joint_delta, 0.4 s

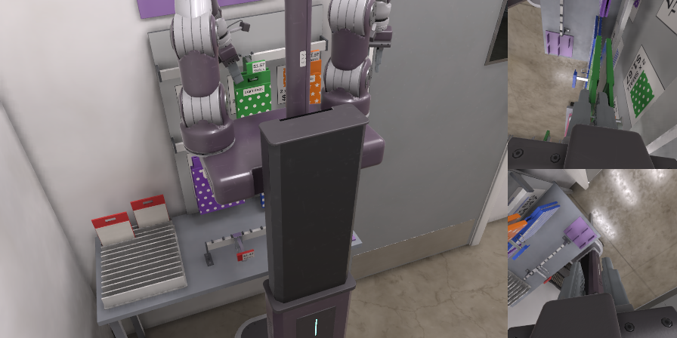R joints 45 -3 12 128 0 42 -15, 244 -375 622, 0 -1 -100, -50 -87 0, 26. L joints -17 7 16 114 27 39 87, 372 24 612, 1 -31 -95, 100 1 1, 10. Torso joints 989. Base. Camera -819 320 1184, 76 -21 -61, -31 -95 -6

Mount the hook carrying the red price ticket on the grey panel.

L502493479487479538523500
